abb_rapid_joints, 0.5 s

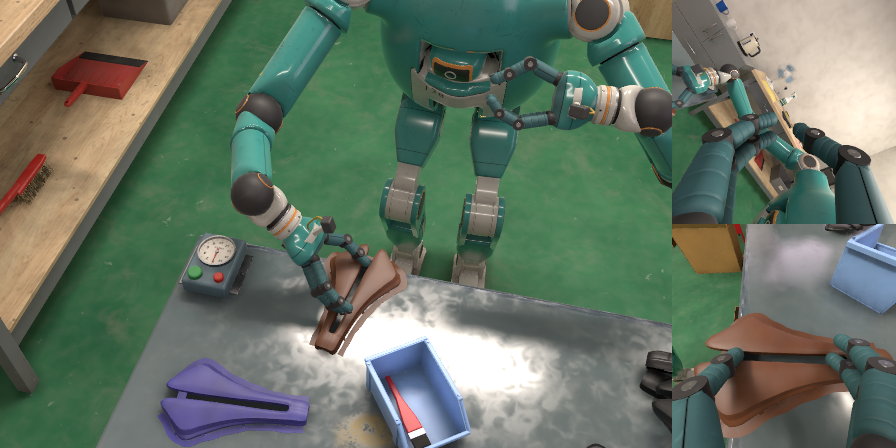R joints 74 40 -14 75 86 -81 29, 638 -103 30, 11 76 -64, 99 -9 7, 96, tips 0 -54 147, 12 62 147, -12 55 148. L joints 62 49 9 121 -62 60 -57, 449 84 335, 6 -100 4, -50 0 87, 16, tips 0 18 145, 12 -15 146, -12 -15 146. Torso joints 324. Camera 1410 85 1089, -63 -18 -75, -25 97 -2
T_ROB_R: MoveAbsJ [73.8,39.7,-13.7,74.9,85.7,-81.4,29.5], vmax, fine, tool0;
T_ROB_R: g_MoveTo 96.1;
T_ROB_R: Set_thumb [0.0,-54.5,146.7];
T_ROB_R: Set_index [11.5,61.9,147.0];
T_ROB_R: Set_middle [-11.5,55.5,147.6];
T_ROB_L: MoveAbsJ [62.0,48.8,8.8,120.6,-61.5,60.4,-57.3], vmax, fine, tool0;
T_ROB_L: g_MoveTo 16.5;
T_ROB_L: Set_thumb [0.0,18.4,145.0];
T_ROB_L: Set_index [11.5,-15.2,145.8];
T_ROB_L: Set_middle [-11.5,-15.2,145.8];
Set_torso [324.4];

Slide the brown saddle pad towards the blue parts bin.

T_ROB_R: MoveAbsJ [77.8,37.0,-16.2,71.2,87.2,-85.6,24.6], vmax, fine, tool0;
T_ROB_R: g_MoveTo 99.9;
T_ROB_R: Set_thumb [0.0,-60.4,145.5];
T_ROB_R: Set_index [11.5,58.9,147.1];
T_ROB_R: Set_middle [-11.5,58.7,146.6];
T_ROB_L: MoveAbsJ [59.0,46.0,6.3,121.0,-57.9,53.7,-44.5], vmax, fine, tool0;
T_ROB_L: g_MoveTo 17.7;
T_ROB_L: Set_thumb [0.0,18.1,145.6];
T_ROB_L: Set_index [11.5,-17.1,146.8];
T_ROB_L: Set_middle [-11.5,-17.1,146.8];
